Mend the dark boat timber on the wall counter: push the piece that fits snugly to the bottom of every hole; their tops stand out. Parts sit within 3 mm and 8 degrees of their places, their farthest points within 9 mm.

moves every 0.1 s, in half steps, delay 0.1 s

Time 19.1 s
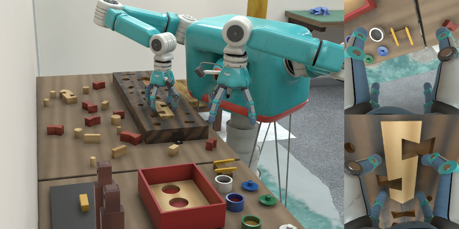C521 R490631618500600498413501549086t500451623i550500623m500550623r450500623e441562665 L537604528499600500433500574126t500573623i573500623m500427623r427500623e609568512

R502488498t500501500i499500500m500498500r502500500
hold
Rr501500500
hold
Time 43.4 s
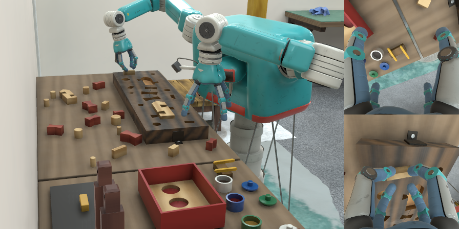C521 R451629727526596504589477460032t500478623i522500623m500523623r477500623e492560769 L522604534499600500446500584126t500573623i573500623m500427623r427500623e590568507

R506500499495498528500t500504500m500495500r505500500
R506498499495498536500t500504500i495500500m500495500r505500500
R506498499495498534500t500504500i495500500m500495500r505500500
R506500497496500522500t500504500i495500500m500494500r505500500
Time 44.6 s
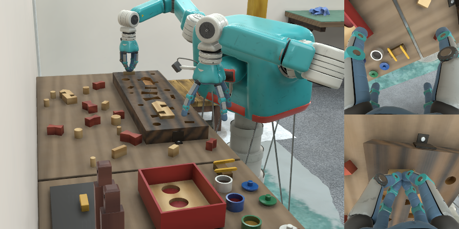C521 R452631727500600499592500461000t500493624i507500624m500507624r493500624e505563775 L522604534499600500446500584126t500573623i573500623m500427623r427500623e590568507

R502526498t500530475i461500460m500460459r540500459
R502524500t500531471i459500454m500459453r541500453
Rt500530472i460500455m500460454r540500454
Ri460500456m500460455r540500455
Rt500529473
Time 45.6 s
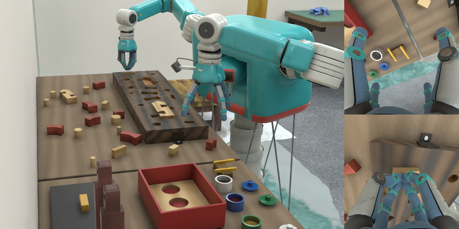C521 R448627724500600499592500461008t500488621i509500620m500509620r491500620e500562773 L522604534499600500446500584126t500573623i573500623m500427623r427500623e590568507

R430490435t500481503i522500503r478500503
R422498430t500491501
R420498430
R422498430
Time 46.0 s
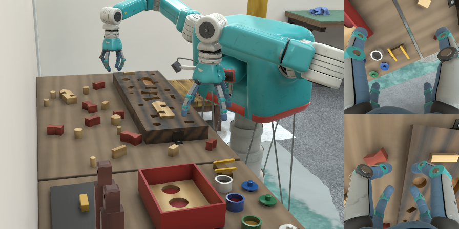C521 R431626710501600499592499461047t500469623i530500623m500530623r470500623e480559762 L522604534499600500446500584126t500573623i573500623m500427623r427500623e590568507

R422500430
R424502433e430498431
R437506442e446494437
R452510455e460498450
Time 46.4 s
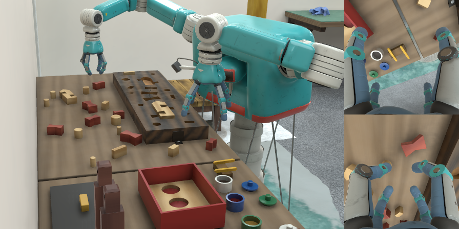C521 R415627696501600499592499461048t500469623i531500623m500531623r469500623e464558747 L522604534499600500446500584126t500573623i573500623m500427623r427500623e590568507

R472514473e477506472
R487514487e487512489
R499508494
hold
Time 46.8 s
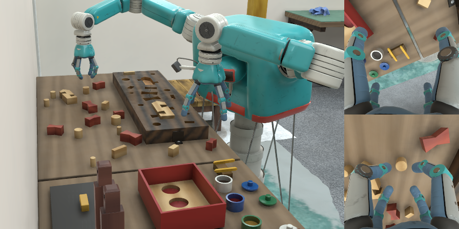C521 R411629693501600499592499461048t500469623i531500623m500531623r469500623e460558742 L522604534499600500446500584126t500573623i573500623m500427623r427500623e590568507

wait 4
R504500500
hold
hold
hold
R502522498502500500500t500506500i495500500m500496500r505500500
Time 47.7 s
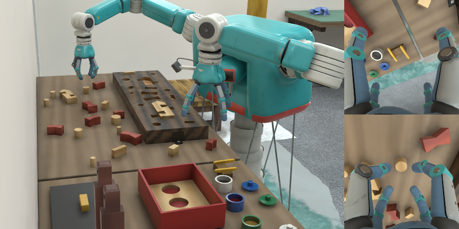C521 R411629693500600499592499461048t500469623i531500623m500531623r469500623e461558742 L522604534499600500446500584126t500573623i573500623m500427623r427500623e590568507

R502544498
R502552498t500506500i495500500m500496500r505500500
R504546498t500506500i495500500m500496500r505500500
R504534500t500506500i495500500m500496500r505500500
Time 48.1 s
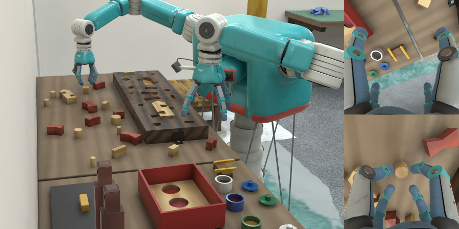C521 R411638693500600500592500461038t500476623i526500623m500527623r474500623e459561741 L522604534499600500446500584126t500573623i573500623m500427623r427500623e590568507

R504522500t500506500i495500500m500496500r505500500
R502510498t500506500i495500500m500496500r506500500
Rt500506500i495500500m500496500r506500500
Rt500506500i495500500m500496500r506500500
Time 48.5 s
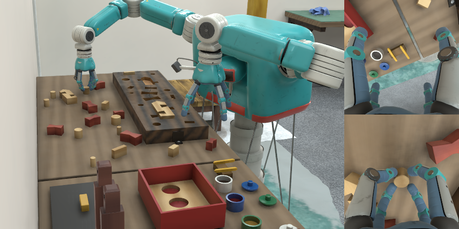C521 R411642693500600500592500461026t500483624i521500623m500522623r480500623e458562740 L522604534499600500446500584126t500573623i573500623m500427623r427500623e590568507

Ri495500500m500498500r506500500
Rt500502499i499500500r503500499
Rt500514491i481500489m500480490r520500488
R504496498t500526481i466500474m500464475r535500472
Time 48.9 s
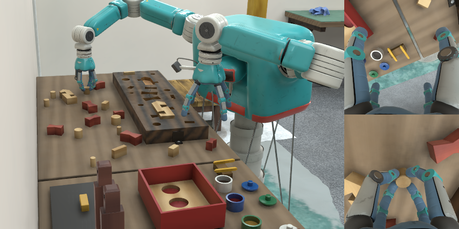C521 R411642693500600500592500461021t500486623i517500623m500521623r483500624e458562740 L522604534499600500446500584126t500573623i573500623m500427623r427500623e590568507

R504480498t500532474i459500461m500457462r542500460
R504458496t500530476i460500463
R511436487500498500500m500457462r540500463
R521428474500496500500t500528477i461500465
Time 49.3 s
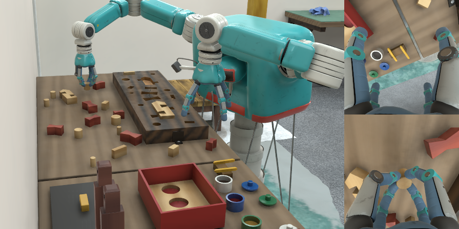C521 R412634692500600500592500461019t500489622i516500622m500521623r485500622e459560742 L522604534499600500446500584126t500573623i573500623m500427623r427500623e590568507

R539440447502492500500
R555460425502490500500e496482482
R565480412500488500500
R565492408500488500500
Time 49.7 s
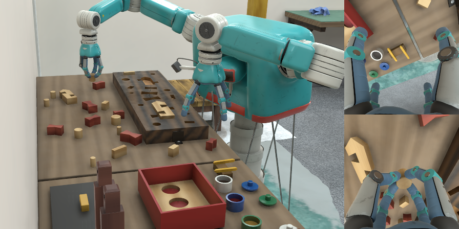C521 R422625678500600501595500468019t500489622i516500622m500521623r485500622e458556737 L522604534500600500446500584126t500573623i573500623m500427623r427500623e590568507

R565498410500488500500
R565498410500488500500
R567498410500486500500
R567500410500486500500e483492444
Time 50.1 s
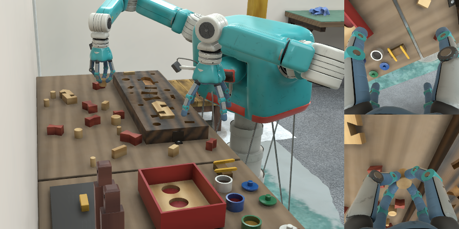C521 R435624658500600501597501477019t500489622i516500622m500521623r485500622e453554724 L522604534499600500446500584126t500573623i573500623m500427623r427500623e590568507

R567502410498488500500t500528478i461501465r540501463e486490438
R565500408498488500500i461501465m500457461r540501463
R565500410500488500500i461502465r540502463
R565500410500488500500i461502465r540502463
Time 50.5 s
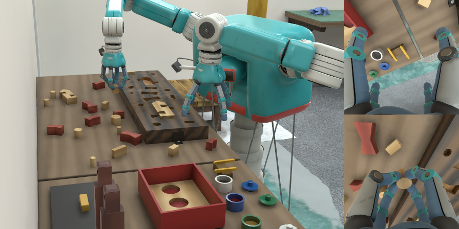C521 R449625639500600501599500486019t500489622i516500622m500521623r485500622e450552706 L522604534499600500446500584126t500573623i573500623m500427623r427500623e590568507

R565498410500488500500i461502465m500457462r540502463
R565498410500488500500i461502465r540502463
R565500410498488500500i461502465m500457461r540502462e509502427
R565500410498486500500i461502465r540502463e515500425
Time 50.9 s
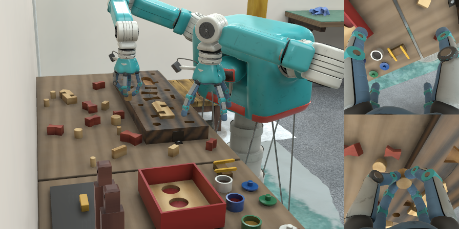C521 R463625620500600501600500495019t500489622i516500622m500521623r485500622e452552685 L522604534499600500446500584126t500573623i573500623m500427623r427500623e590568507

R565500410500486500500t500527478i461502465r540502462
R565500410500488500500i461502465r540502462
R565500410500488500500i461503465r540502463
R563500411498488500500t500527479i461503465r540502463
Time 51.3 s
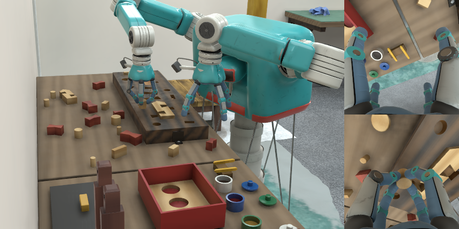C521 R477625601500600501600500505019t500489622i516500622m500521623r485500622e459554665 L522604534499600500446500584126t500573623i573500623m500427623r427500623e590568507

R555500425498490500500i461503465r540503463
R542500442500492502500i461503465r540503463
R528500458500494502500i461503465r540503463
R519500474500496500500i461503465r540503463
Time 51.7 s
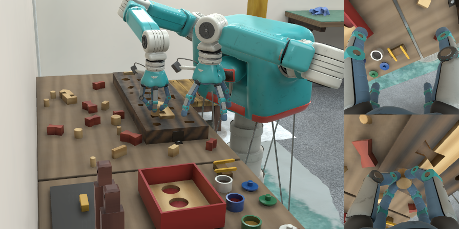C521 R486625588499600501599500511019t500489622i516500622m500521623r485500622e466556652 L522604534499600500446500584126t500573623i573500623m500427623r427500623e590568507

R509500489i461503465r540503462
R504500496498500500500i461503465m500457460r540503462
Ri461503465r540503462
Rt500527480i461503465r540503463
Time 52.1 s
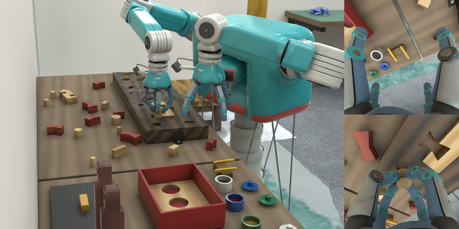C521 R487624586500600500599500512019t500489622i516500622m500521623r485500622e467556651 L522604534499600500446500584126t500573623i573500623m500427623r427500623e590568507

Ri461503465r540503463
Ri461503465r540503463
Ri461503465r540503462
R500502496i461503465r540503463
Rt500526480i461503465r540503463
Ri461503465r540503463
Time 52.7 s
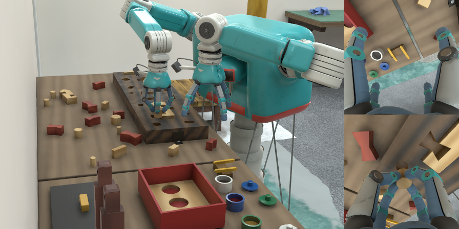C521 R487625586500600500599500512019t500489622i516500622m500521623r485500622e467557651 L522604534499600500446500584126t500573623i573500623m500427623r427500623e590568507

Ri461503465r540503463
Ri461503465r540503463
R500510498500500498500i461504465r540503463
R496528500499500492500i461504465r540503463
R494534499499500490500i461504465r540504463
R496526498t500526481i461504465r540504463
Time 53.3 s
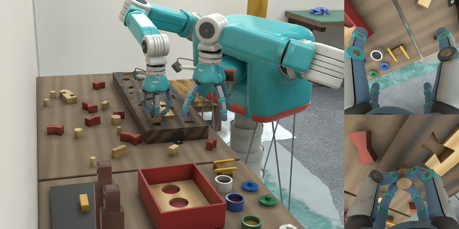C521 R486629586505600500599495512019t500489622i516500622m500521623r485500622e465560652 L522604534499600500446500584126t500573623i573500623m500427623r427500623e590568507

R502516496i461504465r540504463
R504512498i461504465m500457459r540504462
R502514498i461504465r540504463
R502518498i461504465r540504463
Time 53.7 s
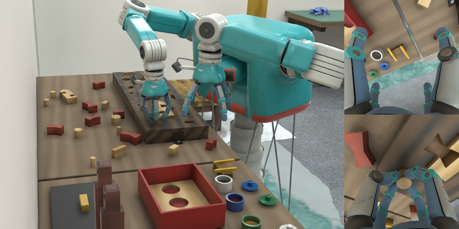C521 R486632586505600499599495512019t500489622i516500622m500521622r485500622e465562651 L522604534499600500446500584126t500573623i573500623m500427623r427500623e590568507

R502518498i461504465r540504463
Ri461504465r540504463
Ri461504466r540504463
Ri461504466r540504463
Rt500525482i461504466r540504463
R502516498i461504466r540504463
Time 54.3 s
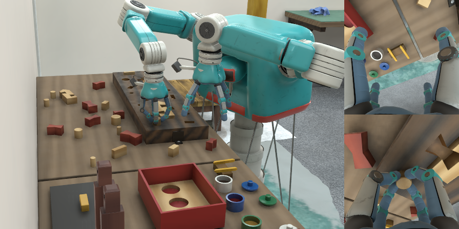C521 R486633586505600499599495512019t500489622i516500622m500521622r485500622e465563651 L522604534499600500446500584126t500573623i573500623m500427623r427500623e590568507

R502526498i461504466r540504463
R502530500i461504466r540504463
R502528500i461504465r540504463
R502524500t500529476i461500464m500458464r540500462
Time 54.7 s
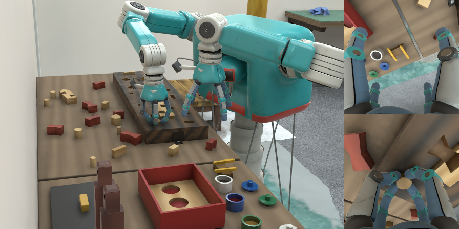C521 R486635586505600499599495512019t500489622i516500621m500521622r485500622e465564651 L522604535499600500446500584126t500573623i573500623m500427623r427500623e590568507

hold
hold
R502512500t500516490i476500486m500474486r524500485
R502502500t500499500i499500500m500499500r500500501
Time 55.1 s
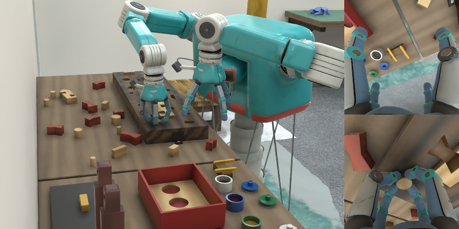C521 R486635586505600499599495512019t500489621i516500621m500521622r485500622e465564651 L522604534499600500446500584126t500573623i573500623m500427623r427500623e590568507

R502500500t500498500i501500500m500501500r499500500
R502502500502500500500t500498500i502500500m500502500r498500500
Rt500497499i503500499m500502499r498500499
Rt500490500i507500500m500506500r493500500
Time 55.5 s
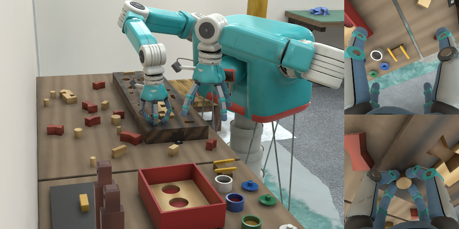C521 R486635586505600500599495512025t500486622i519500622m500524623r482500622e465564651 L522604534499600500446500584126t500573623i573500623m500427623r427500623e590568507

Rt500489501i508500501m500507500r491500500
Rt500490502i505500502m500504501r491500501
Rt500492502i502500501m500499500r492500501
R504502496t500493502i501500501m500496500r498500501
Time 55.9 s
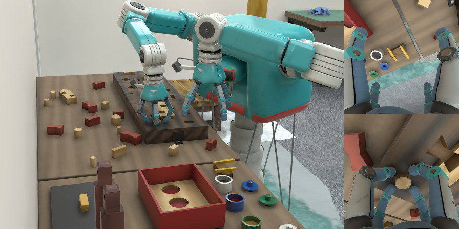C521 R486635586505600500599495512039t500477622i525500623m500529623r473500623e465563651 L522604534499600500446500584126t500573623i573500623m500427623r427500623e590568507

R508500497t500493502i502500500r501500500
R508484497500500502500t500500501i497500499m500497499r504500499
R500464498t500507498i490500496m500492497r510500497
R470456503500500504500t500513495i484500493m500486494r515500494
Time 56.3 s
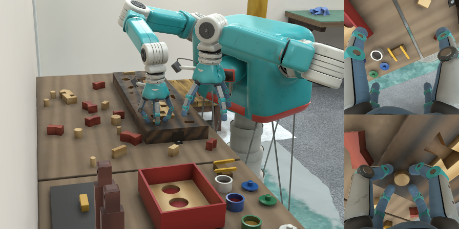C521 R487631586504600500599496512035t500476623i522500622m500524622r476500622e465561651 L522604534499600500446500584126t500573623i573500623m500427623r427500623e590568507

R437464506t500499500i504500501m500502501r498500501
R427480507
R435494506502500502500t500493503
R441500505
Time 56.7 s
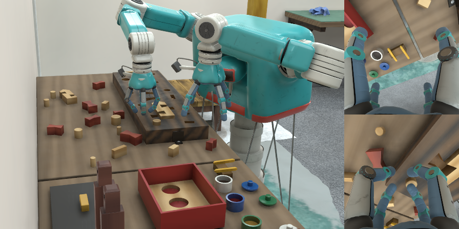C521 R473626588502600500599498512036t500475623i524500622m500524623r476500623e462560656 L522604534499600500446500584126t500573623i573500623m500427623r427500623e590568507

R443502505
R441506507500500504500
R439512506
R455516504
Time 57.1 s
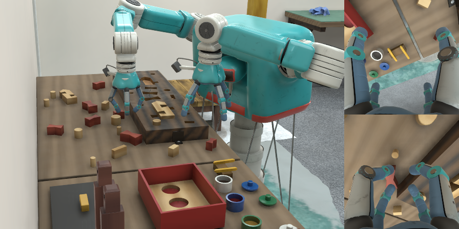C521 R459627590500600500599500512038t500474623i526500623m500526623r475500623e460562658 L522604534499600500446500584126t500573623i573500623m500427623r427500623e590568507

R478518502
R494510499
hold
hold
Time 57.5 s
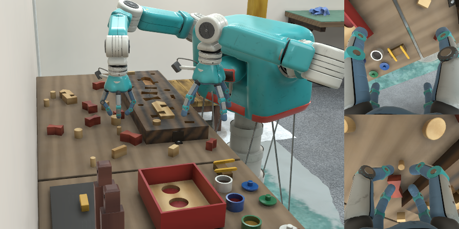C521 R456630590500600500599500512038t500474623i526500623m500526623r475500623e459564659 L522604534499600500446500584126t500573623i573500623m500427623r427500623e590568507

R502522498500500502500t500504500i498500500m500497500r503500500
R502544496t500505500i496500500m500496500r504500500
R504554496t500505500m500496500r505500500
R502546498t500505500i496500500m500496500r505500500
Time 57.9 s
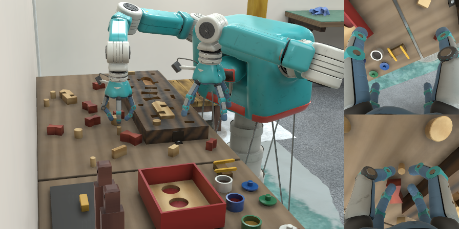C521 R456637590500600500599500512031t500479623i523500623m500523623r478500623e459567658 L522604534499600500446500584126t500573623i573500623m500427623r427500623e590568507

R502534498t500505500i496500500m500496500r505500500
R502522498t500505500i496500500m500496500r505500500
Rt500505500i496500500m500495500r505500500
Rt500505500i496500500m500495500r505500500
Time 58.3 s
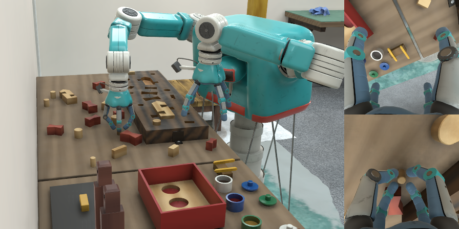C521 R456642590500600500599500512020t500485623i519500623m500518623r483500623e458570658 L522604534499600500446500584126t500573623i573500623m500427623r427500623e590568507

R502500498t500505500i496500500m500495500r505500500
Rt500505500i496500500m500495500r505500500
Rt500505500i495500500m500495500r505500500
Rt500500499i495500500m500500499r501500499
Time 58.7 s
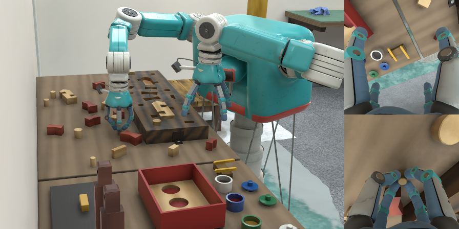C521 R456642590500600500599500512012t500489624i514500623m500515624r488500624e458570658 L522604534499600500446500584126t500573623i573500623m500427623r427500623e590568507

Ri495500500m500500499r500500499
Rt500509495i491500495m500488494r511500494
R502498498t500521488i476500483m500472483r527500482
R502480498t500526482i468500473m500465473r535500472
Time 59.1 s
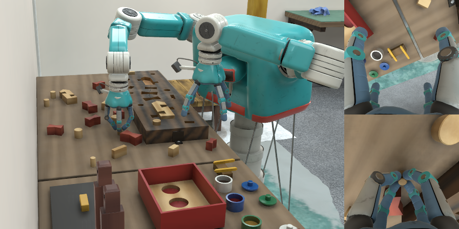C521 R456642590500600500599500512009t500491623i511500623m500514623r489500623e458570658 L522604534499600500446500584126t500573623i573500623m500427623r427500623e590568507

R504458498t500524483i469500475m500465473r534500473
R514436503500498500500
R531426509500496500500i470500476r533500474
R560440522500492500500
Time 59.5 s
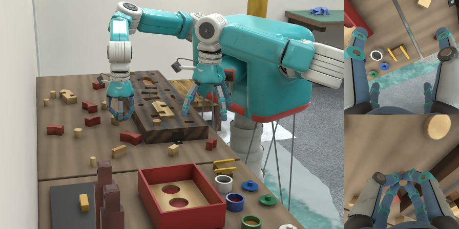C521 R459630591500600500599500513008t500492622i511500622m500514623r490500623e458563660 L522604534499600500446500584126t500573623i573500623m500427623r427500623e590568507

R588462530500488500500e492452539
R599480535502486500500
R603492538502486500500
R605498538500486500500
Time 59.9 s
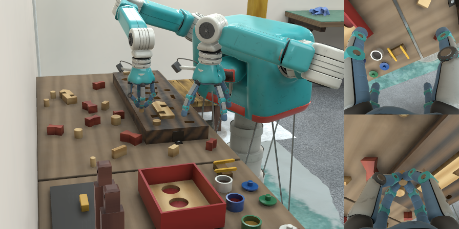C521 R479625599499600500597501523008t500492622i511500622m500514623r490500623e459554663 L522604534499600500446500584126t500573623i573500623m500427623r427500623e590568507

R605500538500486500500
R605500538500486500500
R601500536500486500500
R586500530500488498500
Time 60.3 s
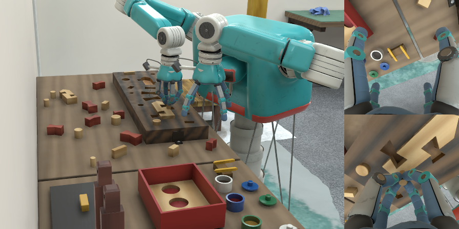C521 R501624607499600499594501533008t500492622i511500622m500514623r490500623e463550661 L522604534499600500446500584126t500573623i573500623m500427623r427500623e590568507

R568500522502492498500
R547500514502494500500i471501476r533501473
R529500509i471501476r533501473
R514500503i471501477m501465472r533501473
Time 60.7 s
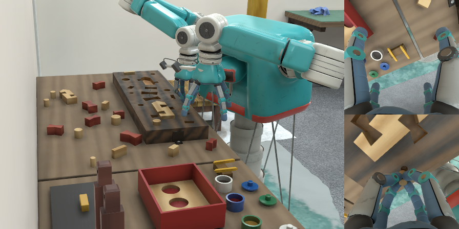C521 R512624611499600500593501537008t500492622i511500622m500514623r490500623e466548658 L522604534499600500446500584126t500573623i573500623m500427623r427500623e590568507

hold
hold
R502520496498500496500i471501477m501465472r533501473
R500536496499500492500i471501477m501465472r533501473
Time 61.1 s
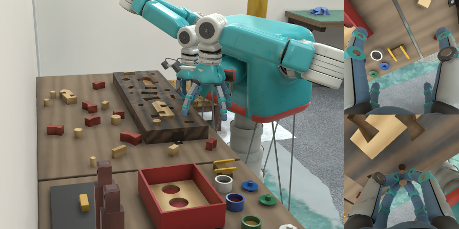C521 R512626611500600499593500537008t500492622i511500622m500514623r490500623e465549657 L522604534499600500446500584126t500573623i573500623m500427623r427500623e590568507

R500534498i471501477m501465472r533501473
R500522498i471502478m501465472r533501473
R502514498i471502478m501465472r533502473
R502512498498500500500i471502478m501465472r533502473
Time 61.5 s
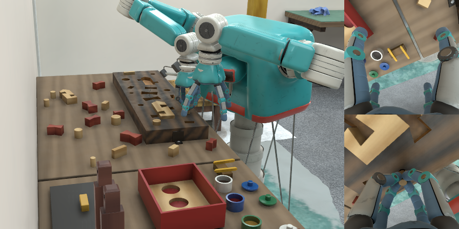C521 R512631611503600500593497537008t500492622i511500622m500514623r490500623e464553657 L522604534499600500446500584126t500573623i573500623m500427623r427500623e590568507

R502516498t500525482i469502476m501463470r534502471
R502520498t500527478i466502471m501460465r537501466
R502514498t500530475i464502466m501458459r540501460
Rt500531473i463501463m501457456r540501457
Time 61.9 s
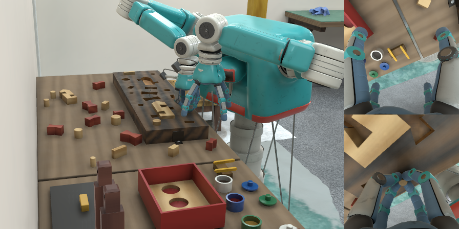C521 R512633611503600499593498537008t500493622i511500622m500514623r490500622e464554657 L522604534499600500446500584126t500573623i573500623m500427623r427500623e590568507

Ri463502464r540501458
Ri463502464m501457457r540501458
R504506498i463502465m501457457r540501458
R502514498502500500500i463502465m501457457r540502458e493498511
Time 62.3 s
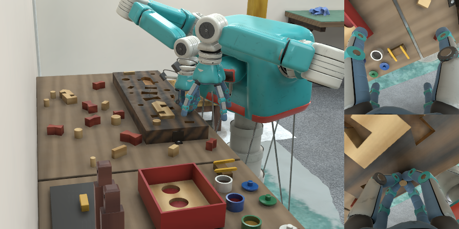C521 R512634611503600499593498537008t500493622i510500622m500514623r490500622e464555657 L522604534499600500446500584126t500573623i573500623m500427623r427500623e590568507

R502522496i463502465m501457457r540502458e493504507
R502520496i463502465m501457457r540502458
R502520498i462500462m500457459
hold
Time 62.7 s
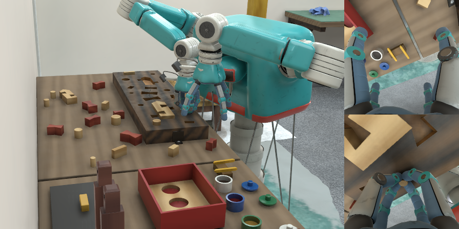C521 R512635611503600499593497537008t500493622i510500621m500514623r491500622e464554656 L522604535499600500446500584126t500573623i573500623m500427623r427500623e590568507

hold
R502510496t500517489i477500484m500473483r525500483
R504502496t500499500i499500500m500499500r501500500
R504502496t500499500i501500500m500501500r499500500
R502504496500500502500t500498500i502500500m500502500r498500500
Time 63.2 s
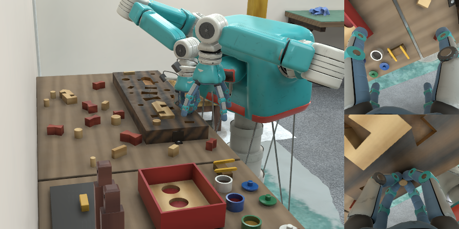C521 R512635611503600499593497537012t500491623i513500623m500516624r489500623e464554656 L522604534500600500446500584126t500573623i573500623m500427623r427500623e590568507

R502504498t500497499i502500499m500503499r497500499
R502502498t500491500i507500500m500507500r492500500
Rt500489500i509500500m500508500r491500500
Rt500490501i506500501m500508500
